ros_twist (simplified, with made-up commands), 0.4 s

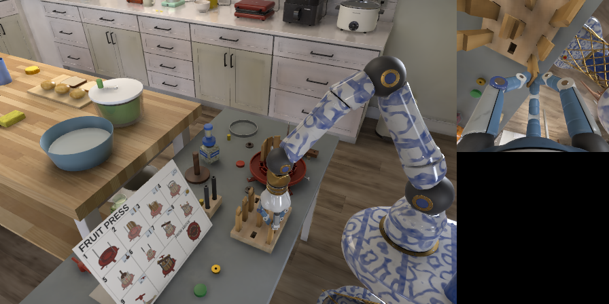R 436 128 902, 1 0 -100, -100 -1 -1, 4, tips 0 -12 146, 6 7 144, -6 7 144. Base. Camera 234 786 1703, 38 -70 -61, -88 -47 -1

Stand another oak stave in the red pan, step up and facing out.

twist: {linear: {x: -0.002, y: -0.001, z: 0.069}, angular: {x: 0.00, y: 0.00, z: 0.00}}
gripper: {position: 0.000}
thumb: {thumb_x: 0.000, thumb_y: 0.000, thumb_z: 0.000}
index: {index_x: 0.000, index_y: 0.000, index_z: 0.000}
middle: {middle_x: 0.000, middle_y: 0.000, middle_z: 0.000}
cmd_vel: {linear: {x: 0.000, y: 0.000}, angular: {z: 0.000}}
